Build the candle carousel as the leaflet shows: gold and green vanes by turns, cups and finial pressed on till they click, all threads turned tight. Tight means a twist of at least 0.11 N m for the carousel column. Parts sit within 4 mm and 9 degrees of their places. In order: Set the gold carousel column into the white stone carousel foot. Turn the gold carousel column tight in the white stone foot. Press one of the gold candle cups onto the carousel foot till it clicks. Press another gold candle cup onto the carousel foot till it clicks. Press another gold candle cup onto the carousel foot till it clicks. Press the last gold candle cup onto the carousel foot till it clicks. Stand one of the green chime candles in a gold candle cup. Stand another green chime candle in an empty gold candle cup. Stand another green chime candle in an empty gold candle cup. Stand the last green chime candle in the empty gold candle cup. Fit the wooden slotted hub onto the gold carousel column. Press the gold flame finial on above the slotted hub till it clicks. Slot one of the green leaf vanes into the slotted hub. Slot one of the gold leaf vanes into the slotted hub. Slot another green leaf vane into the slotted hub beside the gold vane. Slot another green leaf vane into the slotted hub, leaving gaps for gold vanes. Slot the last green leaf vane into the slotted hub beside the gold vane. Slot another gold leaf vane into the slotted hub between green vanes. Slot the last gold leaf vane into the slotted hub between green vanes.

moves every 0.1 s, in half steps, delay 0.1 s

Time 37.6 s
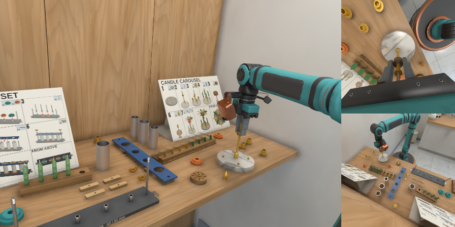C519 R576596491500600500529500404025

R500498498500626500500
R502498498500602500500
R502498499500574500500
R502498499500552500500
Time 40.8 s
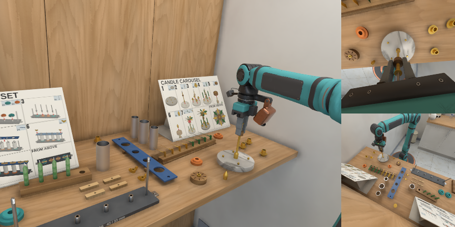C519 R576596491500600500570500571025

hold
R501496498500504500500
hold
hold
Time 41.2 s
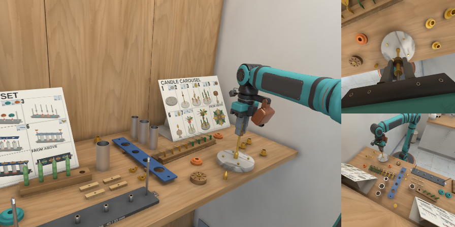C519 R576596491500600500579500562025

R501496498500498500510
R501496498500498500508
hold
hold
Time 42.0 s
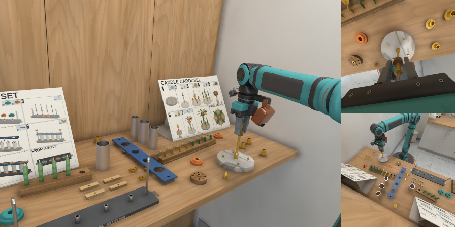C519 R576596491500600500577500564033

R501500499501398501500
R500498497500374500500
R501498497502366499500
R499498498502364499500
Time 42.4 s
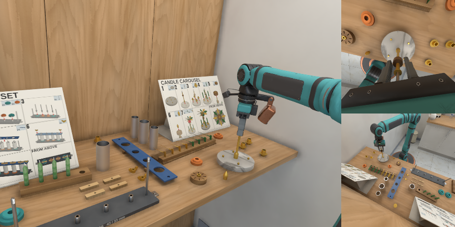C519 R576596491500600500527500596033

R502498498502364500500
R502498498500364500500
R500498498500364500500
R501498498500364500500
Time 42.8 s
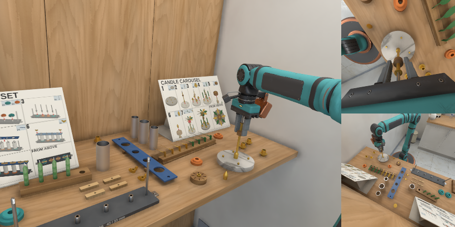C519 R576596491500600500448500585033

R501498498500364500500
R502498499500364500500
R501498497500364500500
R501498497503364501500
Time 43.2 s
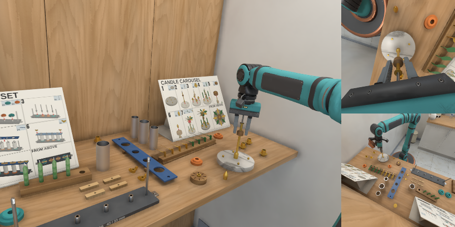C519 R576596491500600500402500520033

R502496498502364502500
R502496498502364500500
R501498498500364500500
R501498498500364500500
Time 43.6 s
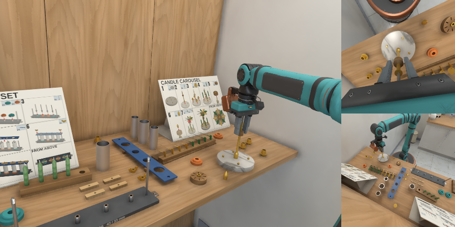C519 R576596491500600501419500441033

R501498499500364500500
R502498499500364500500
R501498497500364500500
R500498498500364500500
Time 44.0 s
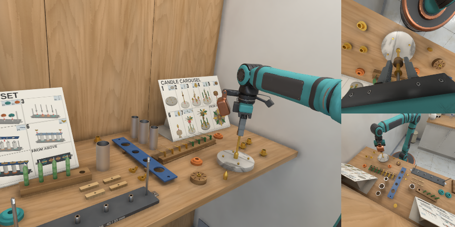C519 R576596491500600500488500401033

R500498498500372500500
R500498498500410500500
R501498498500454500500
hold
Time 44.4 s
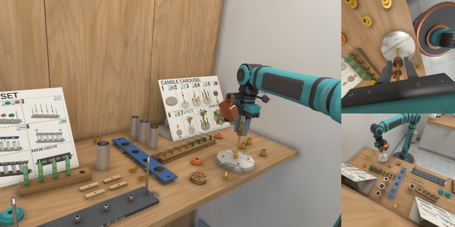C519 R576596491500600500553500415033

R501498498500498500467
hold
hold
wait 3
R501498498500526500500
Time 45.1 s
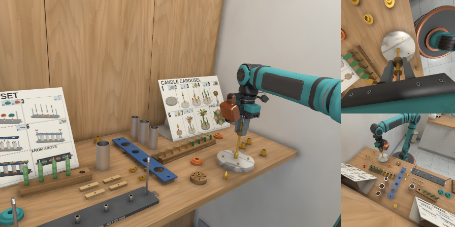C519 R576596491500600500556500417025

R501498498500550500500
R501498498500568500500
R501498498500572500500
R503498499500570500500
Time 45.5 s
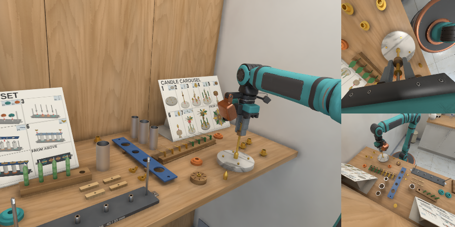C519 R576596491500600500535500406025

R502498499500568500500
R502498498500566500500
R502498498500566500500
R502498498500566500500
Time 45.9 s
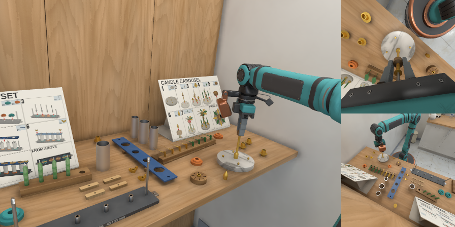C519 R576596491500600500494500400025

R502498498500566500500
R501498498500566500500
R501498497500566500500
R502498499500566500500
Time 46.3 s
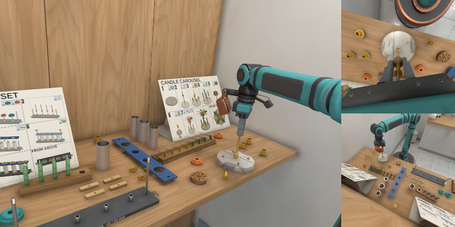C519 R576596491500600500455500411025

R502498499500564500500
R502498499500564500500
R501498499500564500500
R501498498500566500500
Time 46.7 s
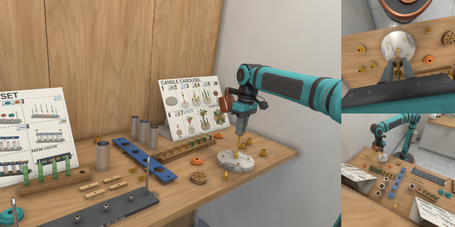C519 R576596491500600500424500435025

R501498498500566500500
R501498498500566500500
R501498498500566500500
R503498499500566500500
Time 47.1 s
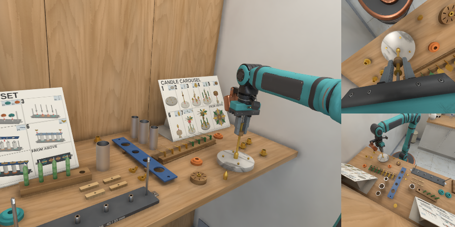C519 R576596491500600500405500470025

R502498498500566500500
R502498498500566500500
R502498498500564500500
R502498498500564500500
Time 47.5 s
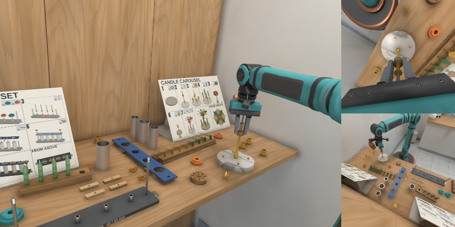C519 R576596491500600500400500509025

R502498498500566500500
R501498498501566502500
R501498497500498500500
hold
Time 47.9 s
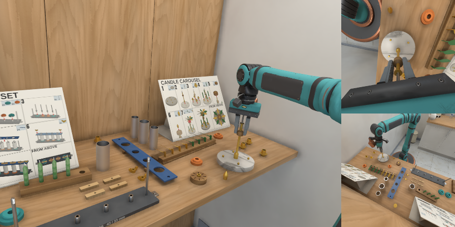C519 R576596491500600500412500547025

hold
hold
hold
R502498499500498500515
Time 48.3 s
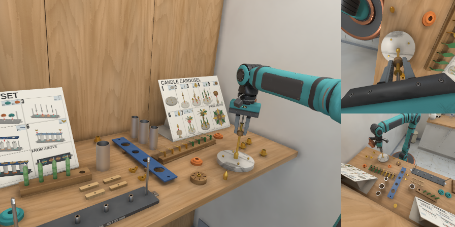C519 R576596491500600500407500537025

hold
hold
hold
hold
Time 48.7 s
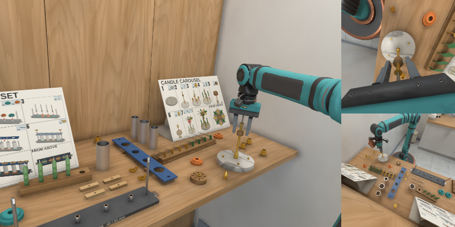C519 R576596491500600500407500537040

hold
R501478497
R501452497
R501414497
R501386497
R501366497
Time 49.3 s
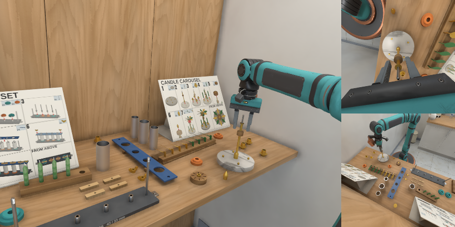C519 R576589491500600500407500536040

R501360497
R504360500500504500500
R512372504498512501500
R534430516498536501500
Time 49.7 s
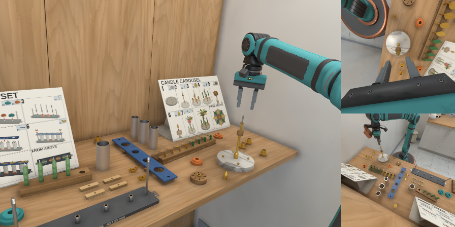C519 R576566491500600500407500537040

R555500529496558502497
R567566534496570502500
R569600536497570502500
R564614534498566501500
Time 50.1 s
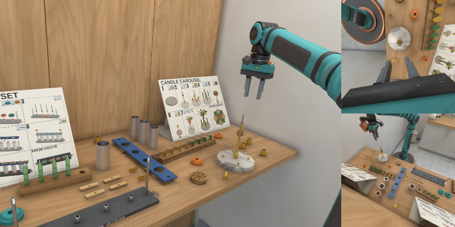C519 R584561496499600499421500561037

R563618534499566501500
R561618533499566502500
R562618533499566502500
R562618532501564503500
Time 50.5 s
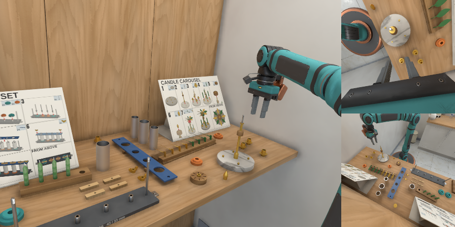C519 R595582502497600498452500588037

R562618533501564503497
R561616532501564503500
R558610533500562502500
R549592526500552502500
